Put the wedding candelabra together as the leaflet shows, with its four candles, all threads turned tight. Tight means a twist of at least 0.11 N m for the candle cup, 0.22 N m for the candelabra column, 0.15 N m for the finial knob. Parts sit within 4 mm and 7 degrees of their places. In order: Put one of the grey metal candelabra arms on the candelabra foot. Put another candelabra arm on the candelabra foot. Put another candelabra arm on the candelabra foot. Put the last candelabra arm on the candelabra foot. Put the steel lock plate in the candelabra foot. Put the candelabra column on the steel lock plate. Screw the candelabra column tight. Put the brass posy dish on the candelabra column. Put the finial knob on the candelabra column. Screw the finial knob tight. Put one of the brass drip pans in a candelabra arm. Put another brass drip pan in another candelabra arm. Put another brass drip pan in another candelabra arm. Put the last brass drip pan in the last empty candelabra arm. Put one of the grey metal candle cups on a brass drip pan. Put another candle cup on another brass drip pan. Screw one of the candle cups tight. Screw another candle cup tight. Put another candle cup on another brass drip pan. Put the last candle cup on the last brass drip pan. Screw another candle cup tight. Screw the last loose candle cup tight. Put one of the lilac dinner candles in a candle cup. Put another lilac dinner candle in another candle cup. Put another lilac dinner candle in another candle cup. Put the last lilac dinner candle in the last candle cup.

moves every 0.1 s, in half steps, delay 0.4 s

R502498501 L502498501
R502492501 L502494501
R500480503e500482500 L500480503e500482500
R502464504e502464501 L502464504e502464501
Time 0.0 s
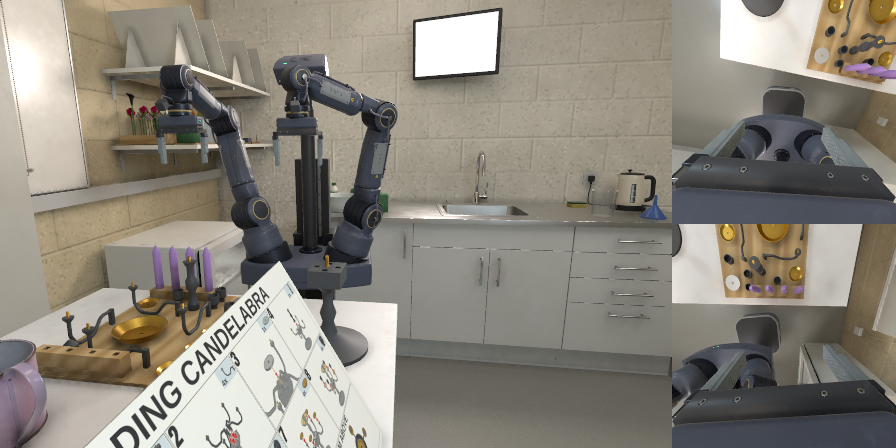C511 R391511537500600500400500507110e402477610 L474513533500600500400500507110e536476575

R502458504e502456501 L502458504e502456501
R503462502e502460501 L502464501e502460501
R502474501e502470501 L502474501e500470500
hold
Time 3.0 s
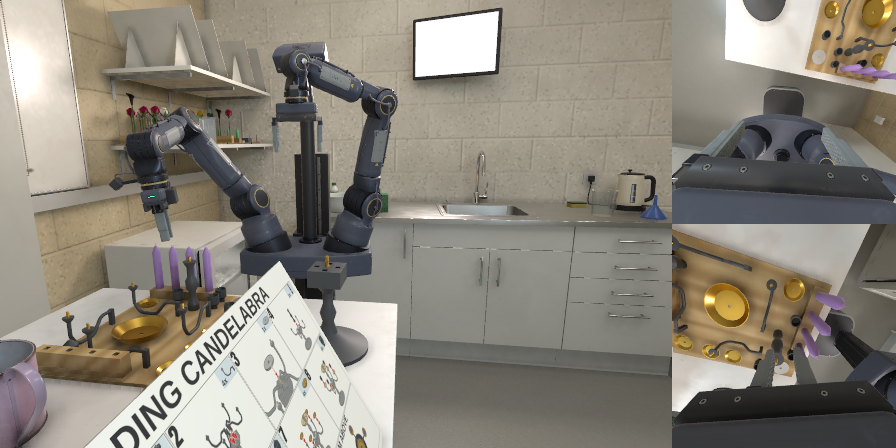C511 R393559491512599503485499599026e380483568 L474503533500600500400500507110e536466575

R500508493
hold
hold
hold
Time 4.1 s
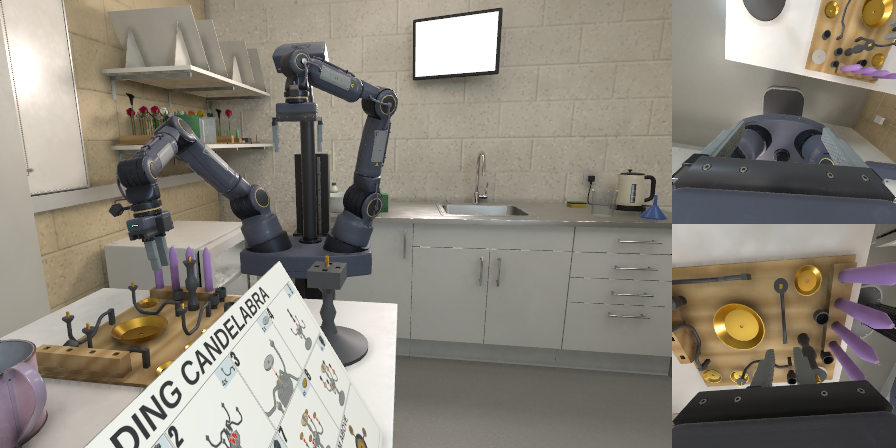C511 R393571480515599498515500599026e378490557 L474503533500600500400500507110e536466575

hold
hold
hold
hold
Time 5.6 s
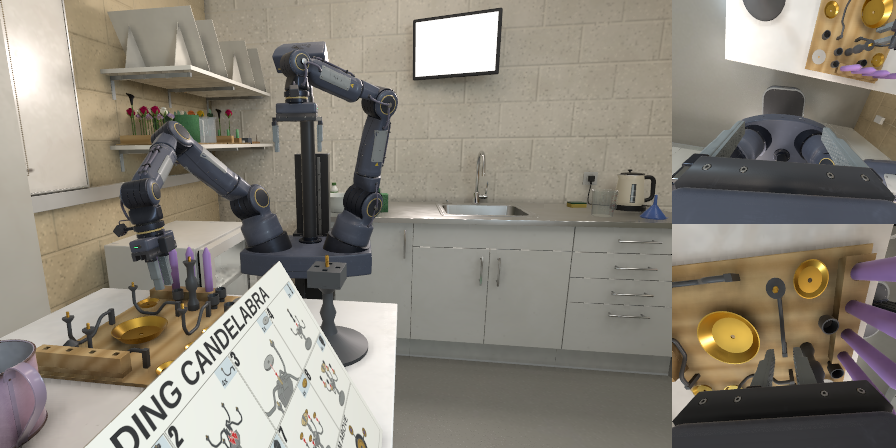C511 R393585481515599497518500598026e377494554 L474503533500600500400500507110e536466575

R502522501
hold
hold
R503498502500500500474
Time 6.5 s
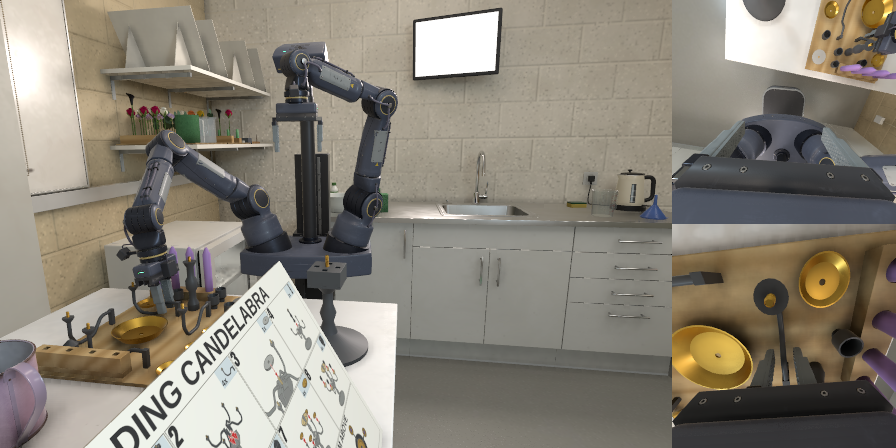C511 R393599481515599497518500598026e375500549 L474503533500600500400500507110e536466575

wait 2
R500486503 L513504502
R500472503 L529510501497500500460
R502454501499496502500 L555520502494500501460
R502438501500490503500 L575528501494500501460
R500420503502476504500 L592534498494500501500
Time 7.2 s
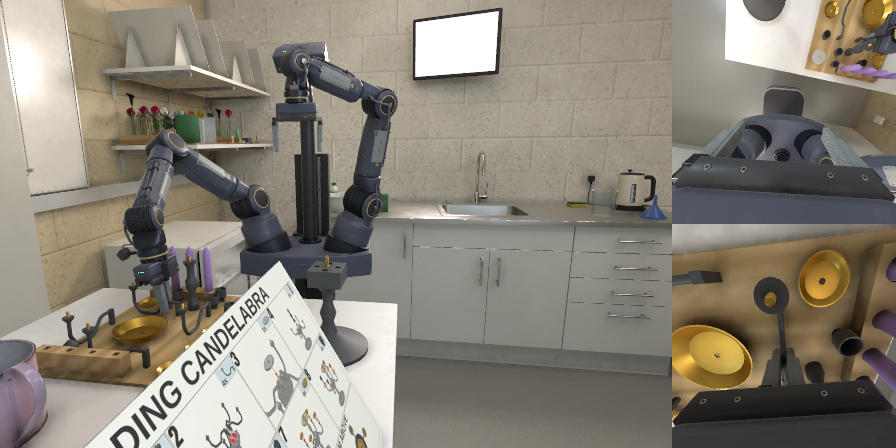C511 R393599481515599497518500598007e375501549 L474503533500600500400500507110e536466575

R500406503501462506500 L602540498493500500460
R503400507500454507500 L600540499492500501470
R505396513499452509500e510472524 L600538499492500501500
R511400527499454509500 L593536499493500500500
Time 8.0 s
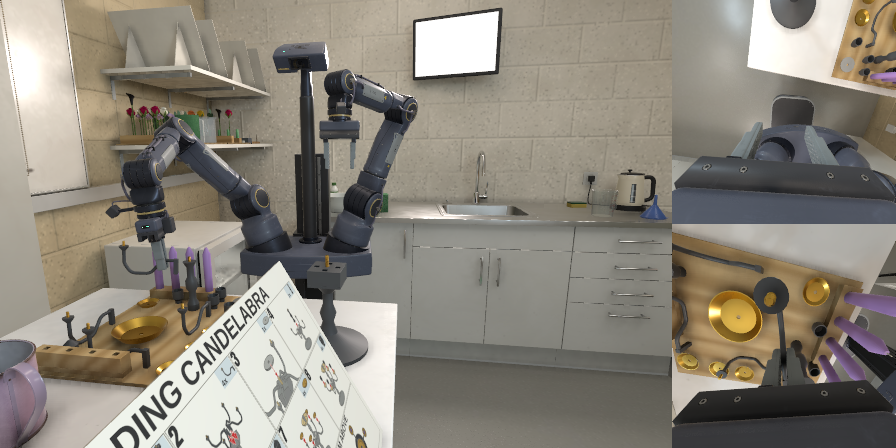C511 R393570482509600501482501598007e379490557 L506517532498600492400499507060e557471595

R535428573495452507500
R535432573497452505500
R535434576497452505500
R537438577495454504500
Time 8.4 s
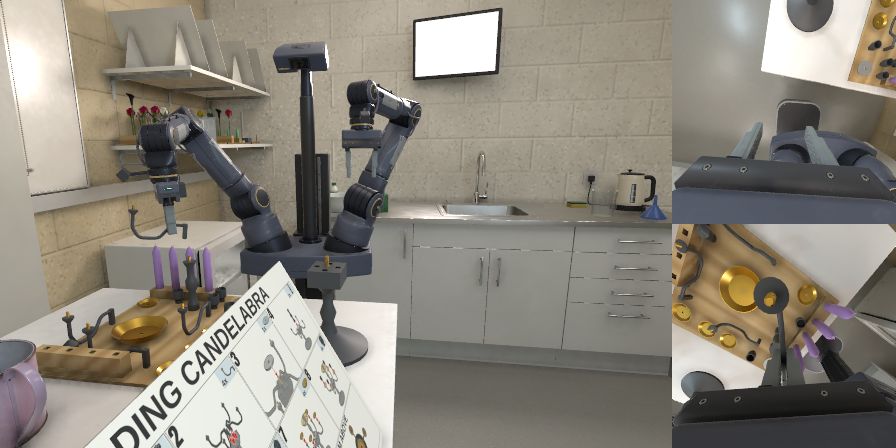C511 R398550492503600501448501586007e382481568 L519522531499599488400499507060e562473604

R540442579493454503500
R540452582493454503500
R543460586493452503500
R544472584493456503500
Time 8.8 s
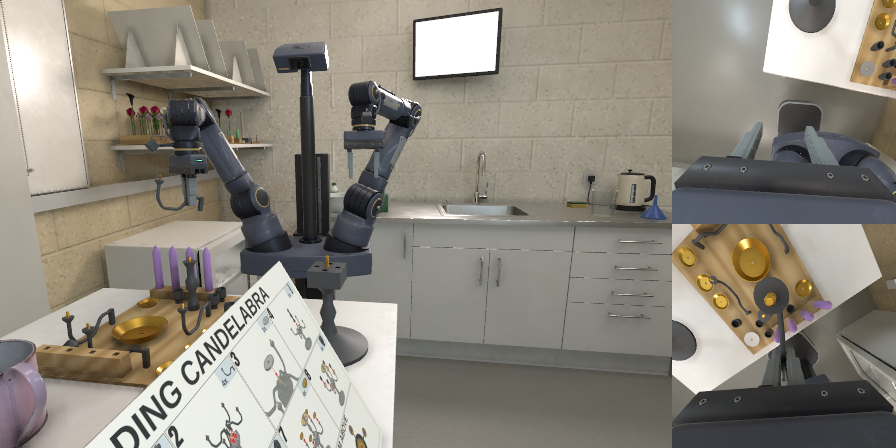C511 R405535508498600498421500561007e388473585 L520523531499599488400500507060e562474604

R539482576494462501500e552502590
R527492555497472500500
R514498532497482500500
R505500513
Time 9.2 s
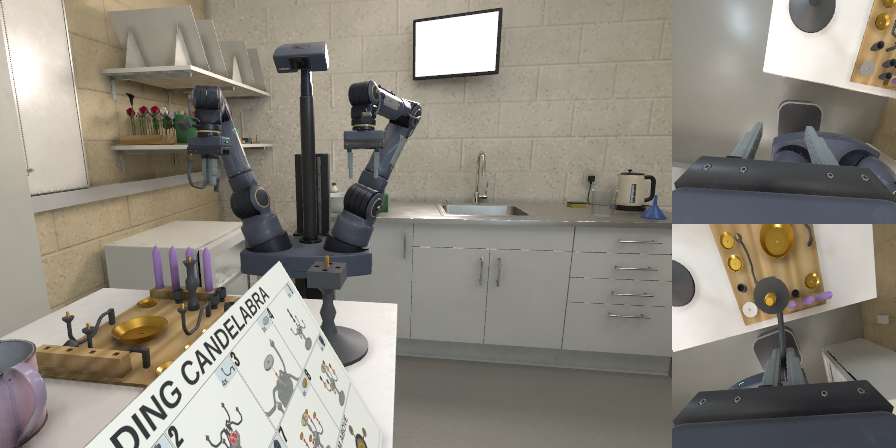C511 R414525525498600492404500530007e398468607 L520523531499599488400500507060e562474604

R502498504
hold
hold
hold
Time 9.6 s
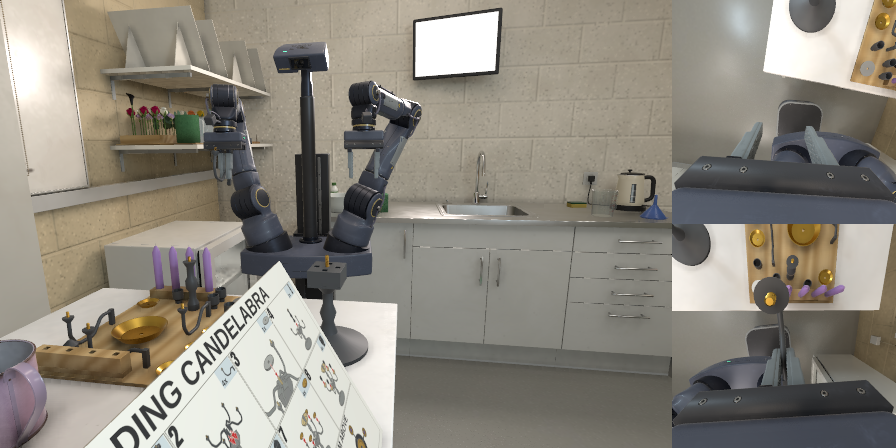C511 R420522538499599488400500507007e406469621 L520522531499599488400500507060e562474604

hold
R497500500
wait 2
R500500500
hold
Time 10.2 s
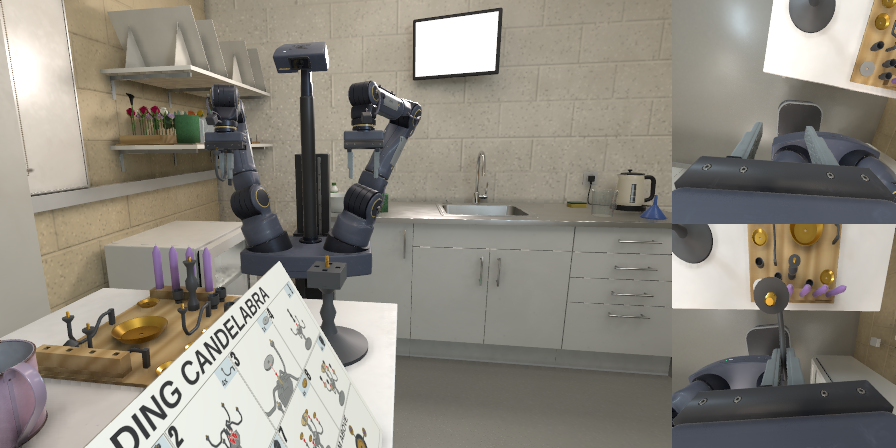C511 R420522538499599488400500507007e406469622 L520522531499599488400500507060e562474604

hold
B500502499
B501507495
B502514490
B503521485
B504528480
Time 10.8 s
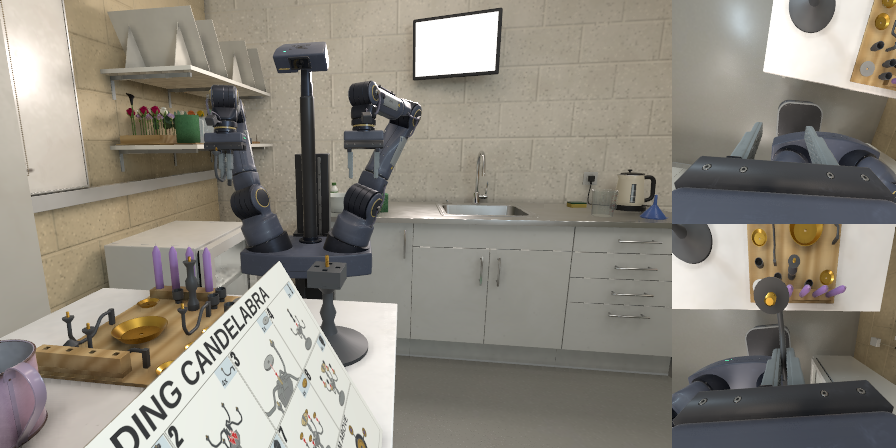C511 R420523538499599488400500507007e406469622 L520522531499599488400500507060e562474604

B505535474
B506541469
B507547466
B508553461
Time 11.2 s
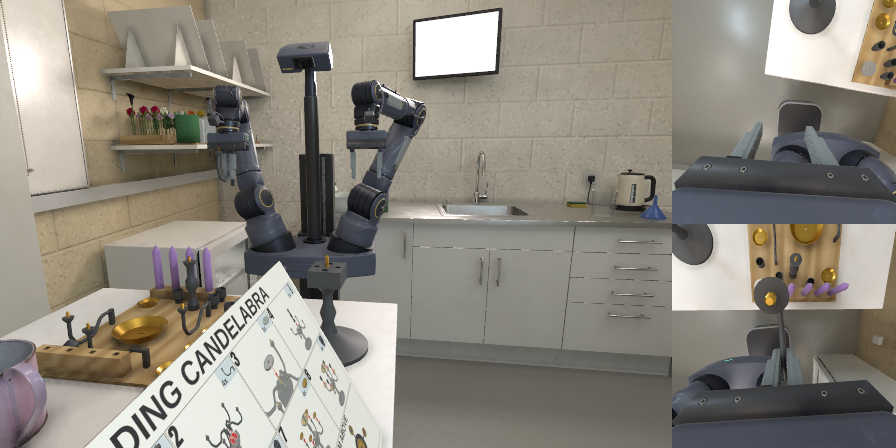C511 R423523538499599488400500510007e412469623 L523522529499599488400500510060e567474601

B508556459
B510562455
B510565453
B511569450
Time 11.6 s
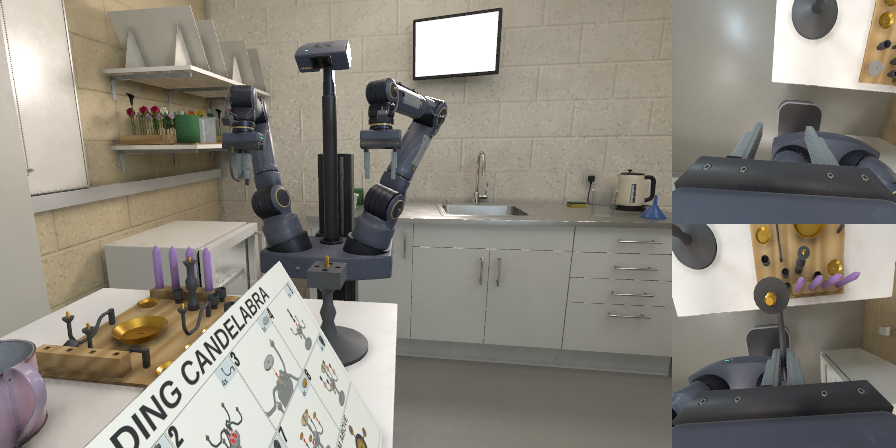C511 R434523540498599488402500519007e431469624 L532522521498599488402500519060e583474588

B511569450
B512571448
B512572447
B511569449
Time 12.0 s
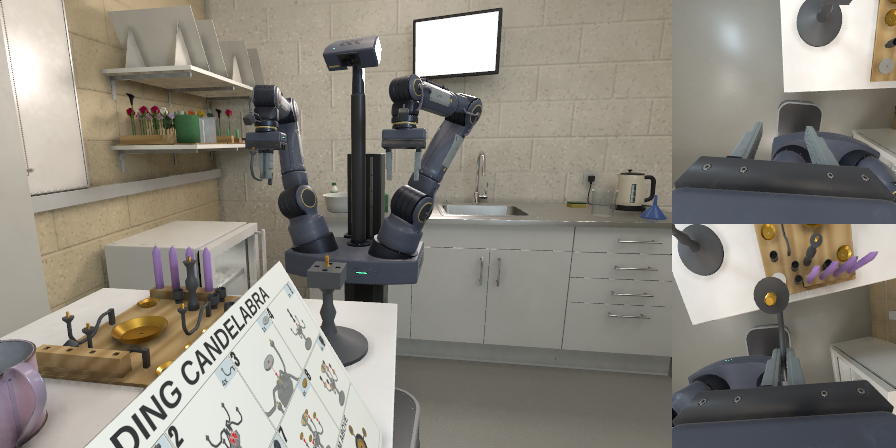C511 R451523539496599488405500532007e459469624 L546522508496599488405500532060e605474568

B511569449
B511567451
B511565453
B510560456
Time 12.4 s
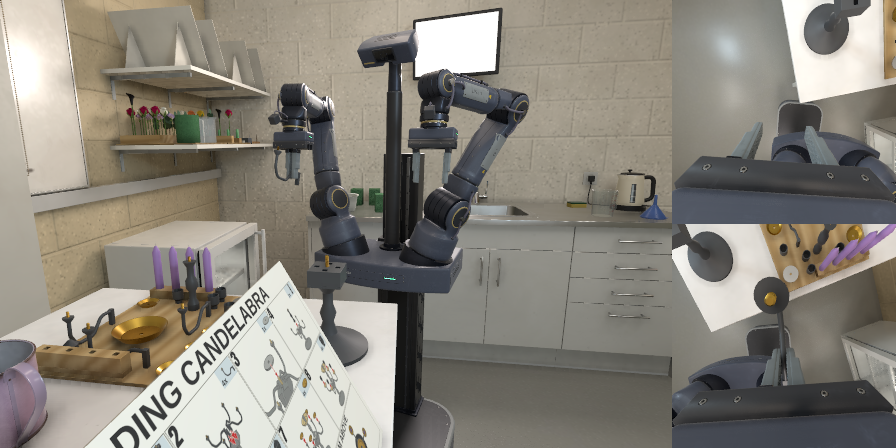C511 R471522535494599489411500546007e491469618 L560523490494599489411500546060e627474540

B509558457
B508552462
B507548465
B506542469
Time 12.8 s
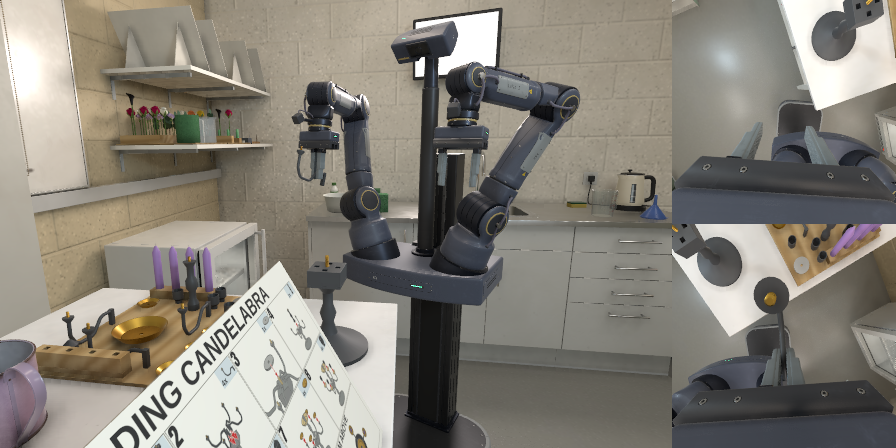C511 R489522529492599490419500559007e521469608 L570523471492599490419500559060e644474511

B505534475
B504528479
B503522484
B502514490
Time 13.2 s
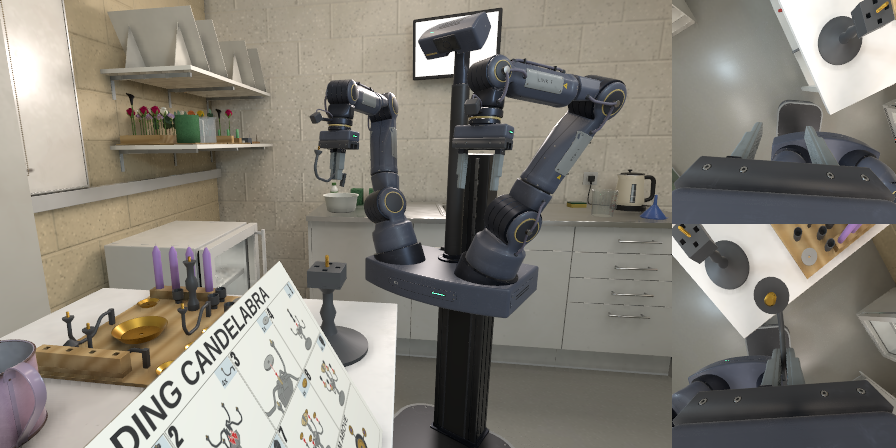C511 R502523523491599491427500568007e543469597 L575522455491599491427500568060e653474485

B501507495
hold
hold
hold
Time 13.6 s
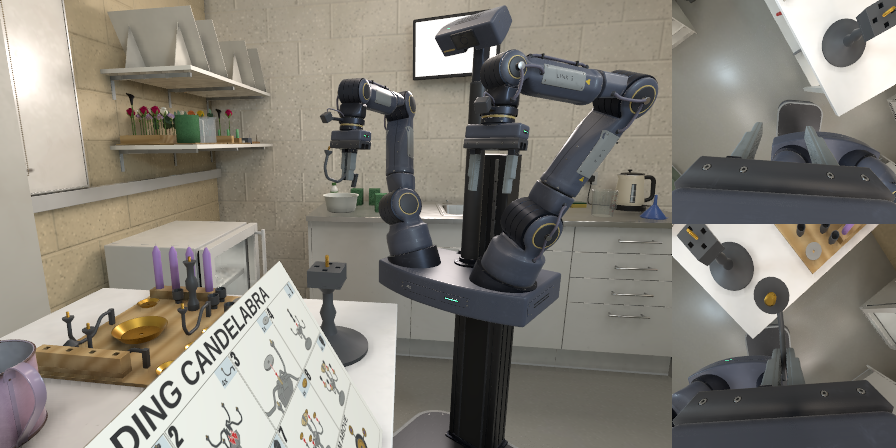C511 R508523518491599492431500573007e555469590 L577523446491599492431500573060e657474471

hold
L500496490499502502500
L497492476497502505500
L496486453493504507500
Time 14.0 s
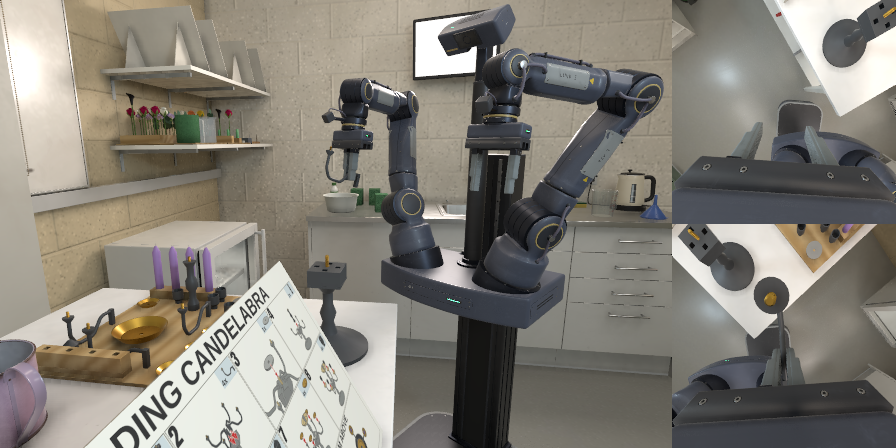C511 R509523518491599492432500573007e556469588 L577522445491599492432500573060e658474469

L494482432490506510500
L489478414488510514500
L489474404487510515500
L488470402487510515500
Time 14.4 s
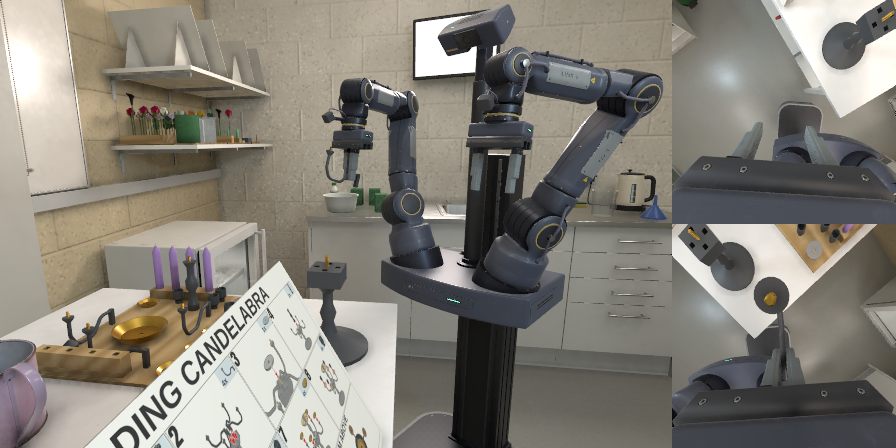C511 R509523518491599492432500573007e556469589 L577522442489599491433500574060e658474469

L489470404487510515500
L488472402486510517500
L488472402487510518500
L488470402487510518500
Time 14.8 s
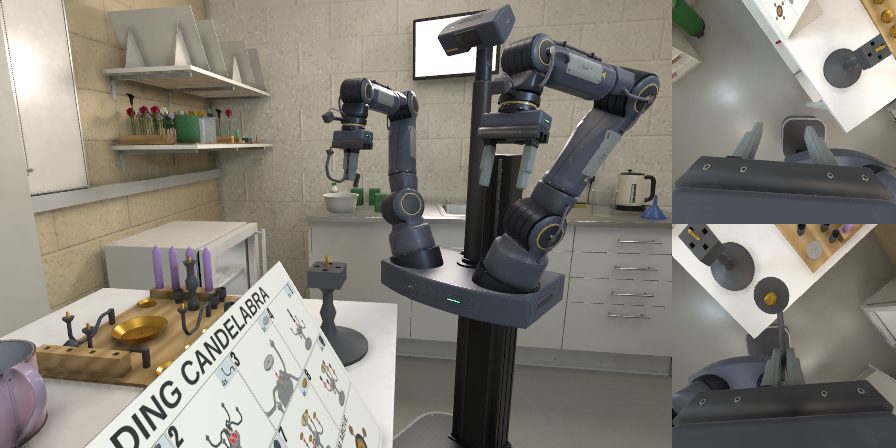C511 R509523518491599492432500573007e556469589 L575517424479596484437499578060e656473469

L487470403487510518500
L487470403487510518500
L489470404487510518500
L490472413489508516500
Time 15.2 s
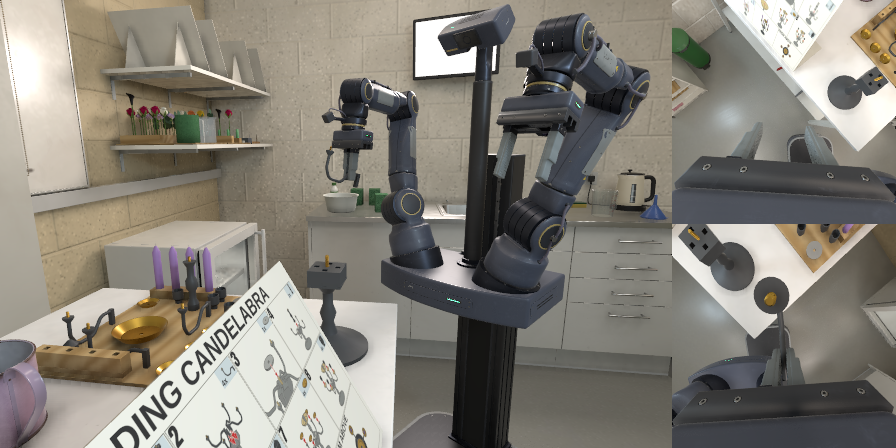C511 R509523518491599492432500573007e557469589 L573511403466592478444499583060e649470468

L490476427492506514500
L493482447495506511500
L497488469495504507500
L501492488
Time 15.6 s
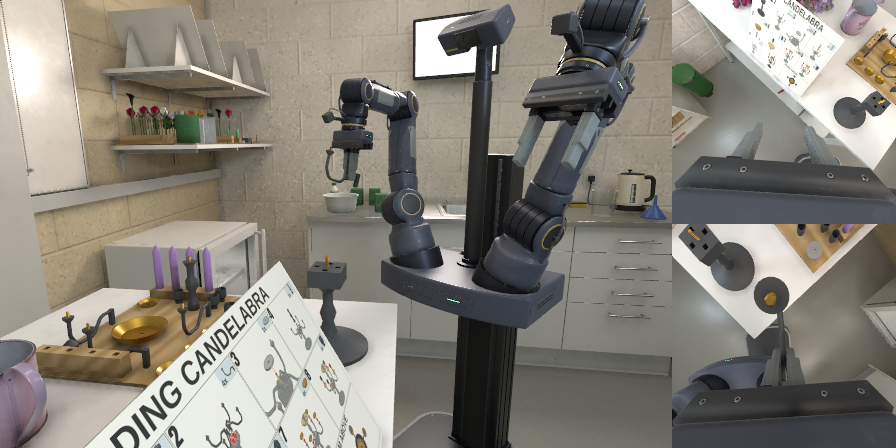C511 R509523518491599492432500573007e557469589 L570505382453584474451500587060e638469463

L501496498
L500498503499500502500
hold
hold
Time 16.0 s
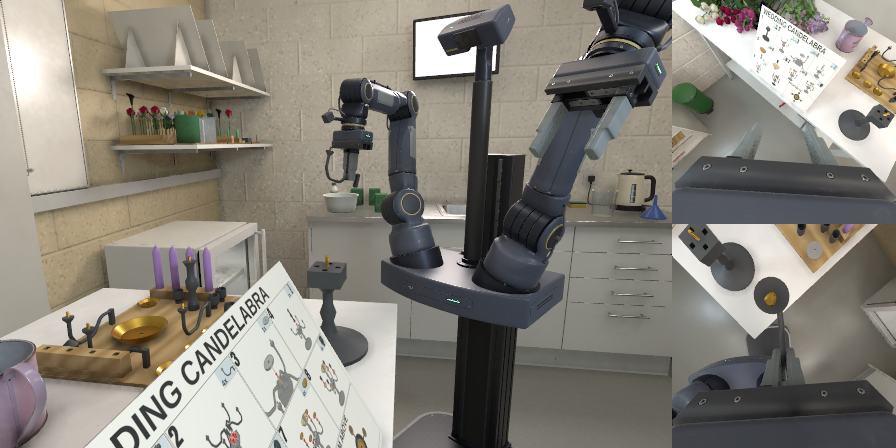C511 R509523518491599492432500573007e556469589 L568501369446579472455500589060e629469457

hold
hold
L502498504
L501498506
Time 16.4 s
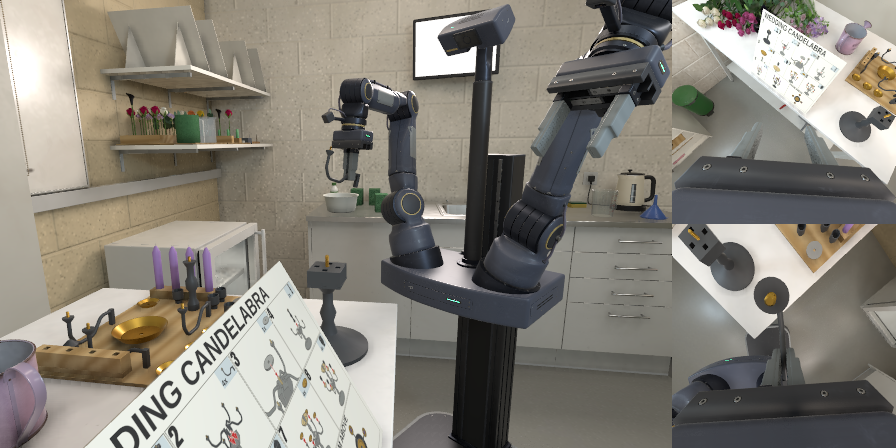C511 R509523518491599492432500573007e556469589 L568501369445579472455500589060e629469457

L501496506
hold
hold
hold
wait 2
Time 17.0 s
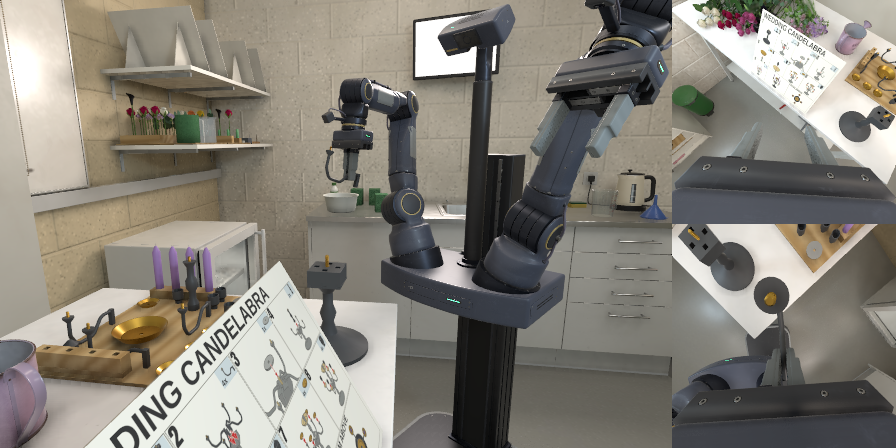C511 R509523518491599492432500573007e556469589 L568501369445579472455500589060e630469457

hold
R501502491500492500500
R504508476501480498500
R505516455505462496500
R504522435505448496500
R505526423505438496500
R506528419508432496500
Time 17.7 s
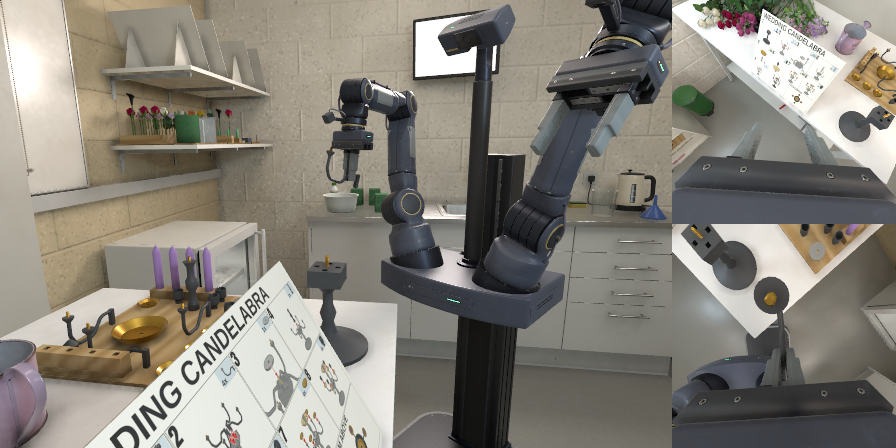C511 R509523516492599492429500570007e555469588 L568501369445579472455500589060e630469457

R507528417508432499500
R507528417508434499500
R507528417507432500500
R504530417507432500500
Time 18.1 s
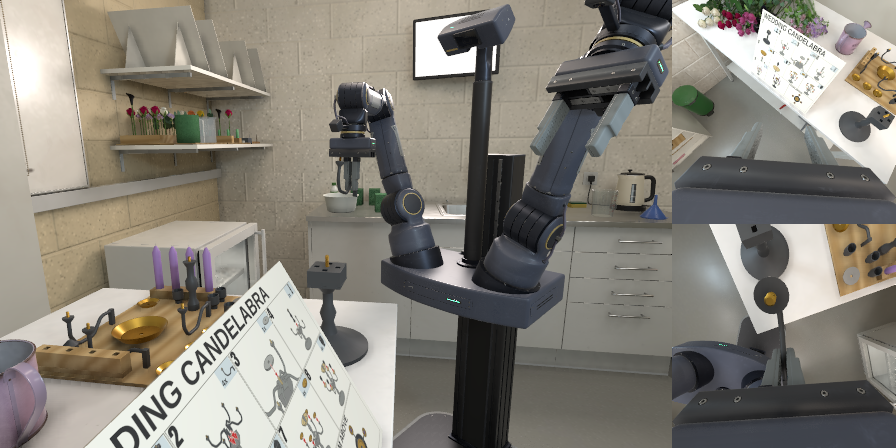C511 R510528501498600495407500536007e535469582 L568501369445579472454500589060e630469457

R504530417508432503500
R503530415508430506500
R503528415507430505500
R502528416507432505500e479550400
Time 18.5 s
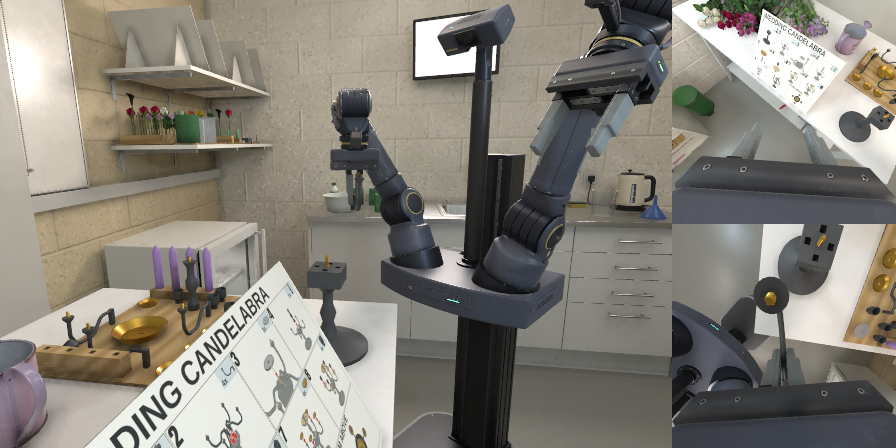C511 R511535483500600502401500485007e511475563 L568501369445579472454500589060e630469457

R500528417505432506500e490550403
R500528417504432508500e502546409
R502526421503436509500
R500524427501442508500
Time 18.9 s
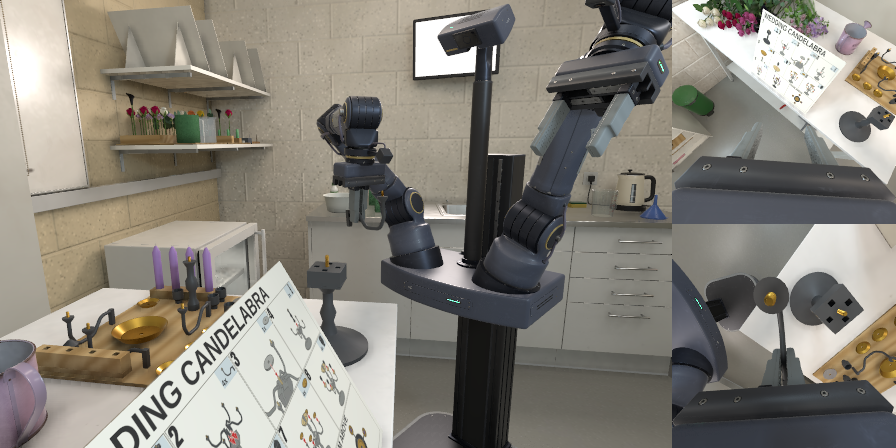C511 R512542464495600507422501438007e502484540 L568501369445579472454500589060e630469457

R498516447500458507500
R499508470499474504500
R499502487499486502500
R500498497497496500500
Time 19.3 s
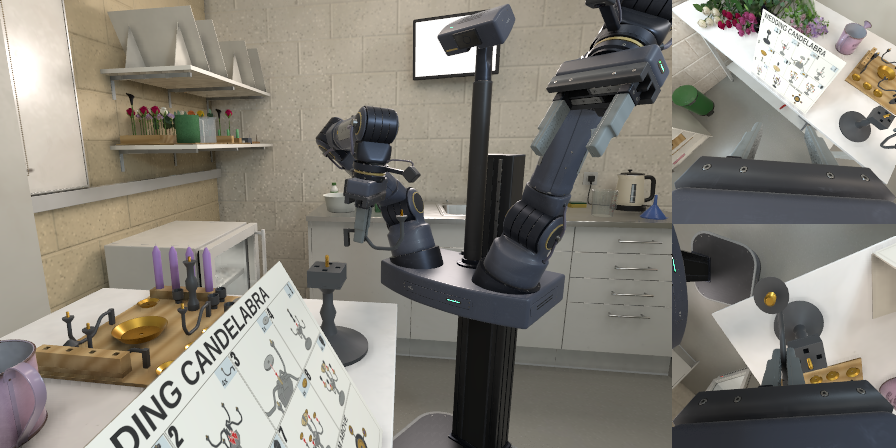C511 R512548445486599507462501408007e502495519 L568501369445579472454500589060e630469457

hold
hold
hold
R499498504
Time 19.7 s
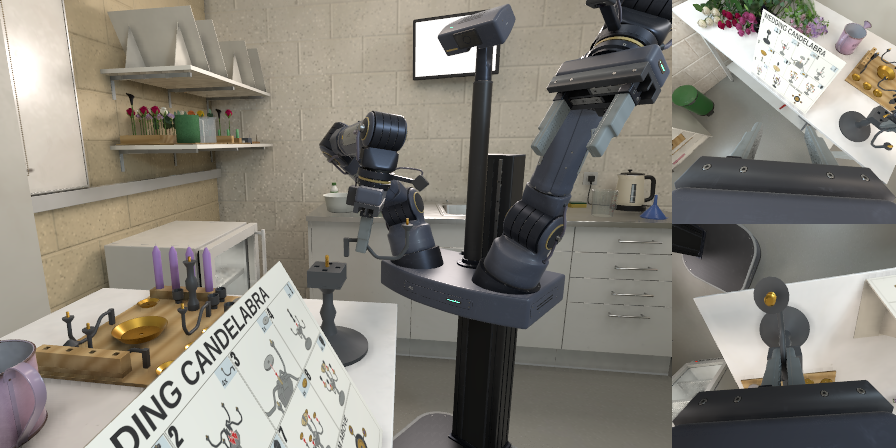C511 R512550438482598504479500402007e504498512 L568501369445579472455500589060e630469457

R498496506
hold
hold
R502498504
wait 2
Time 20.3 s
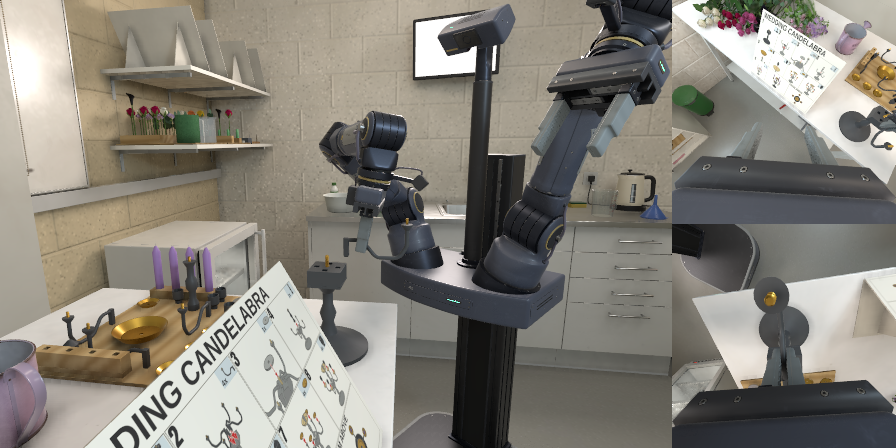C511 R512550439482598504478500402007e504498513 L568501369445579472455500589060e630469457

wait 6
R498500503
hold
R495502504
R494502505
R491504506
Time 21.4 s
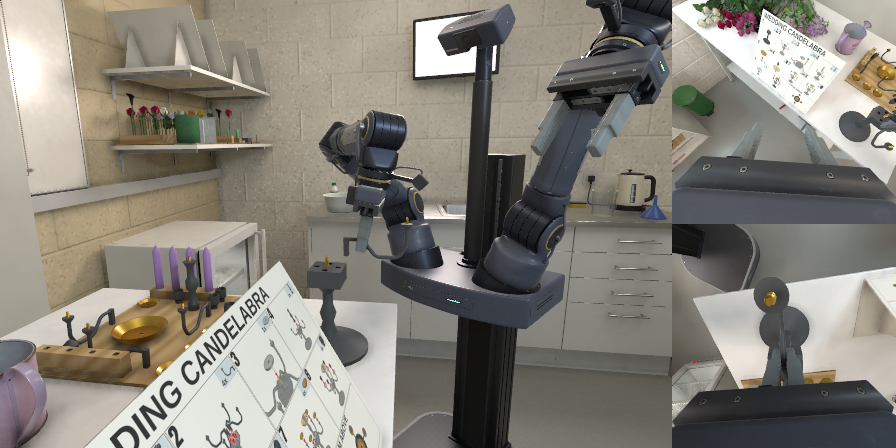C511 R512550439482598504478500402007e504498513 L568501369445579472455500589060e630469457

R491504506500500500500
R491504506
R491504506
R491504506
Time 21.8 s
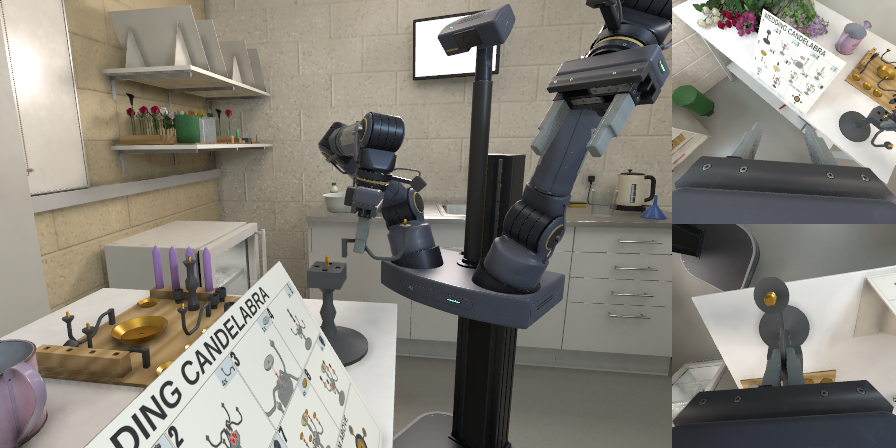C511 R511551439482598504478500402007e504498513 L568501369445579472455500589060e630469457

R494504505502500501500
R494506505
R498508503
R499508504
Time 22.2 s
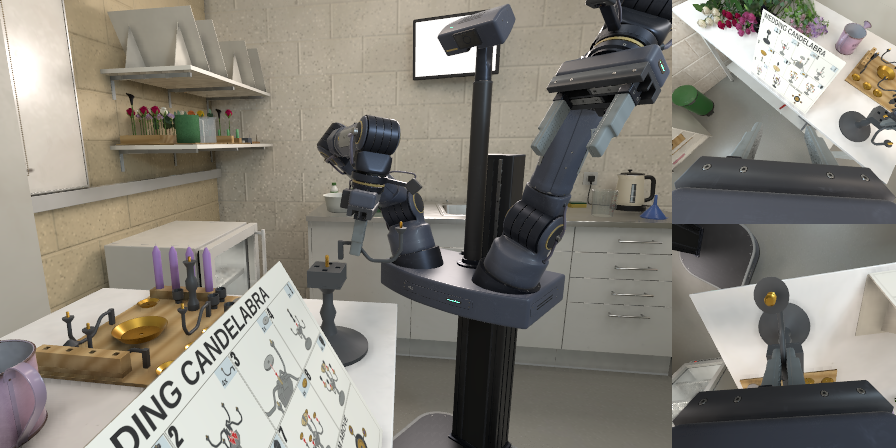C511 R509552440482598504478500402007e502498514 L568501369445579472455500589060e630469457

R499508504
R500508503
R500508503
R500508503
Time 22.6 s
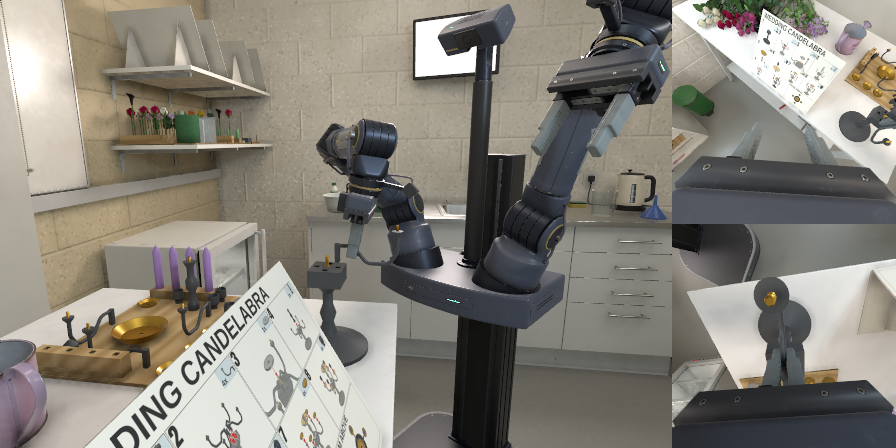C511 R508554440482598505478501402007e502499514 L568501369445579472455500589060e630469457

R500510503
R500510503
R500508503
R500508503e492510497
